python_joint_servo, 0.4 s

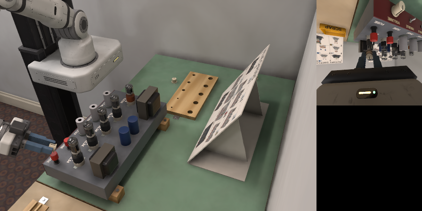R joints 81 48 93 59 78 32, 326 -492 172, 79 38 -48, -47 88 -8, 20. Torso joints 534. Base. Camera 902 -896 795, -36 69 -62, 90 42 -6
arm.servo_j([1.416, 0.838, 1.627, 1.035, 1.353, 0.567])
arm.gripper.move(0.020)
torso.move(0.534)
base.move(0.000, 0.000, 0.000)

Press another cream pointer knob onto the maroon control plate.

arm.servo_j([1.596, 0.895, 1.900, 1.179, 1.435, 0.271])
arm.gripper.move(0.000)
